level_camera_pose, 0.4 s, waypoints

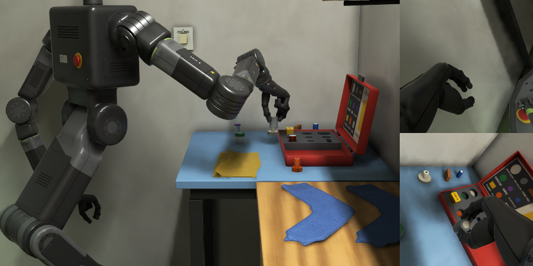R 241 371 1866, -1 100 0, 87 1 48, 22, tips 15 29 124, 24 66 125, 6 65 125, -10 41 57, -22 41 52. L -434 786 2050, 18 96 21, -63 28 -72, 16, tips 15 -31 124, 23 -62 125, 7 -63 125, -10 -40 66, -21 -39 59. Base. Camera 1274, -1 22 98, 100 2 0
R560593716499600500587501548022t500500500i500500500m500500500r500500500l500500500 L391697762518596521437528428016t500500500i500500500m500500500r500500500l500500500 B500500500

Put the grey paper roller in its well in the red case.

R588593719500600500591500541007t501509498i499495499m500496498r499501499 L391697762518596521437528428017t500500501i500500499m500499500
